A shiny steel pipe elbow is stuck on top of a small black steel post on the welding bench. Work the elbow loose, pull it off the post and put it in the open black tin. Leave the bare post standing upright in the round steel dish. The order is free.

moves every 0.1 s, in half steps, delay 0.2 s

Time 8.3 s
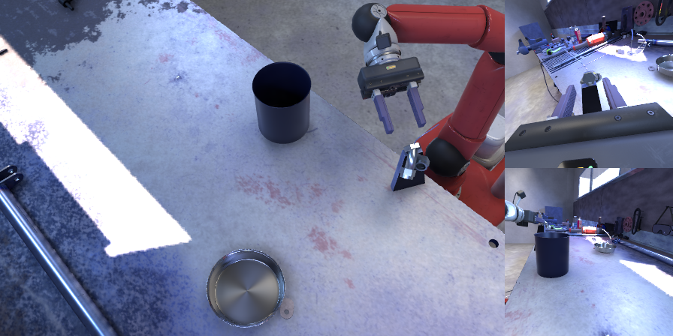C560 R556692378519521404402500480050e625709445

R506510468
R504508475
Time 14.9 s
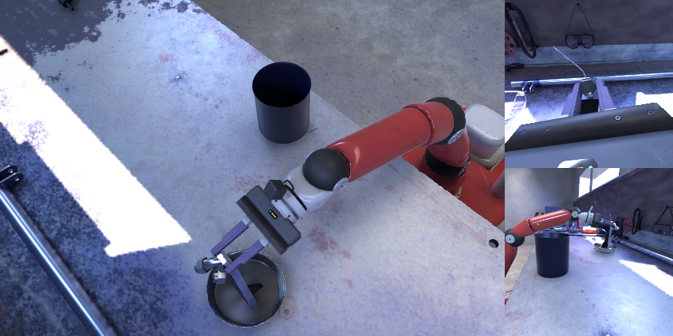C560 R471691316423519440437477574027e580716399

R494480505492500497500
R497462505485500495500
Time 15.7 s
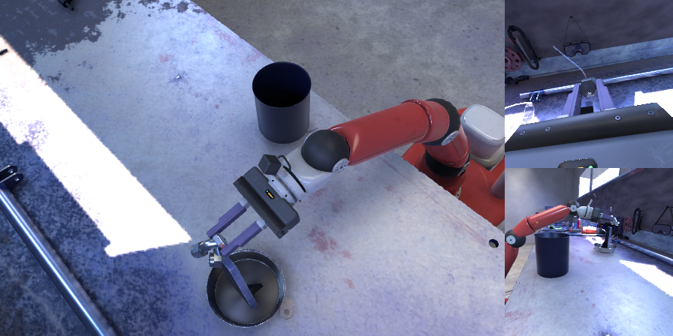C560 R471682322422519441439491578027e579716400

R528504609505520482500
R528506609502520482500
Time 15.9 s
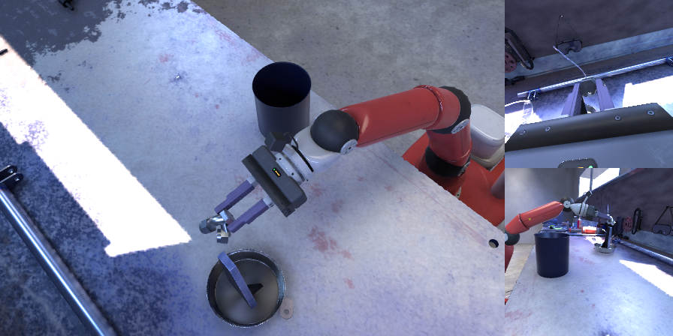C560 R474682333419524446443494582027e585712405

R529504611502520482500
R531504609505520482500
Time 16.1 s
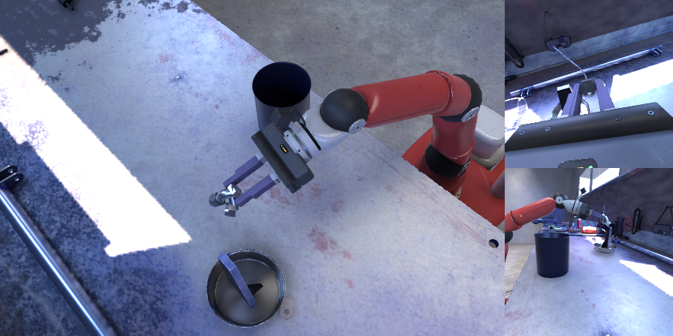C560 R477682345417530453449496586027e590710410

R529504608505520482500
R529504608504518483500
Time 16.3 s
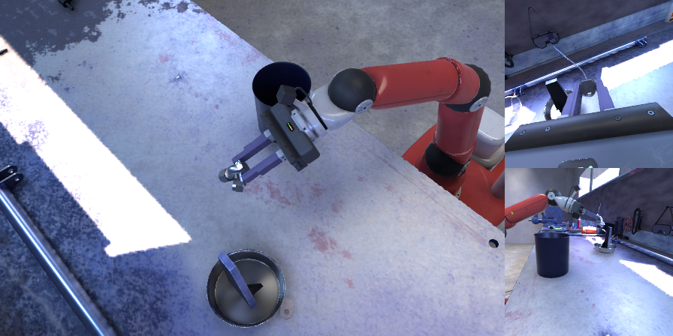C560 R480683357416536459456499590027e595708415

R529502611504518483500
R531504609502520482500
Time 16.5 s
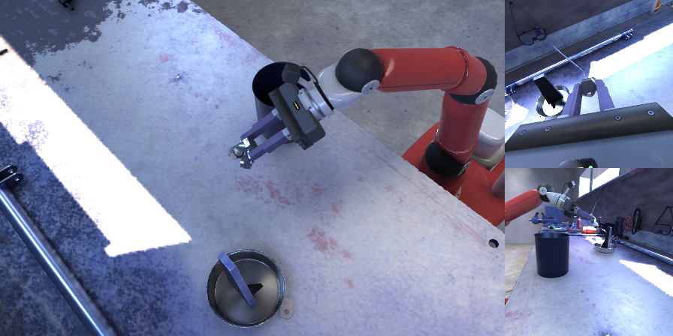C560 R483684369416543466463500593027e598707419

R531504607502520482500
R532502608505520482500
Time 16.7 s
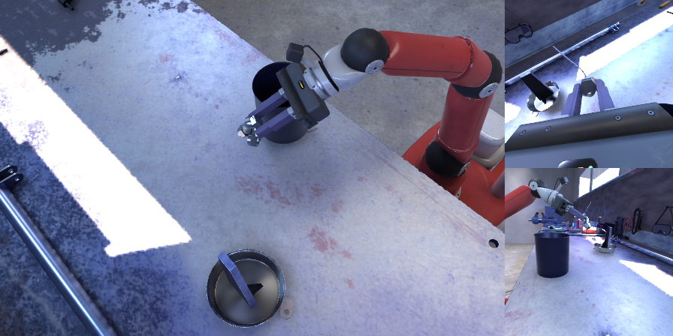C560 R486684382417548473469500595027e601707422

R531502607505518482500
R528502591504516486500
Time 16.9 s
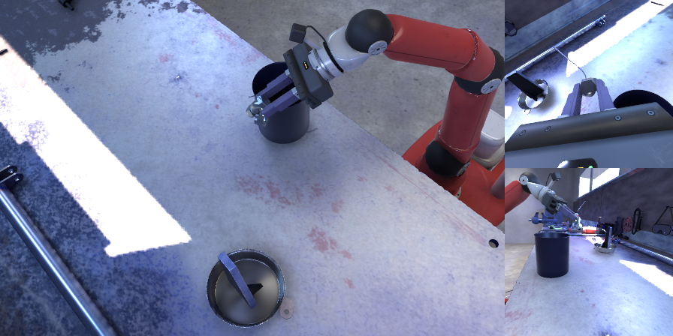C560 R490685393418554479476501597027e603707425

R519502569502512490500
R511500536500508494500
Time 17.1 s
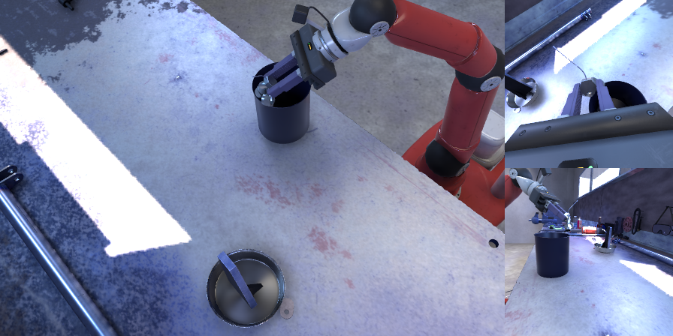C560 R493685405421560486483501599027e604707426

R502500511
hold
